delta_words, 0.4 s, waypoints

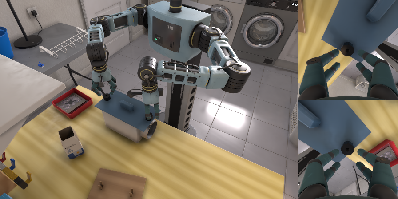R -216 588 676, -2 100 8, -98 0 -19, 42, tips 18 -28 131, 19 29 131, -19 28 131, -19 -28 131. L 10 587 535, 8 100 0, -4 0 100, 42, tips 18 29 131, 19 -29 131, -19 -28 131, -19 28 131. Base. Camera 756, -1 69 72, 100 1 0

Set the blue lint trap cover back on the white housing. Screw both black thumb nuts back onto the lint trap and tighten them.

R left 11 down 1 near 9 tipaway 1 ccw 51i500500500m500500500r500501500 L left 6 away 11 ccw 51 open 1t500500500i500500500m500501500r500500500 B500500500
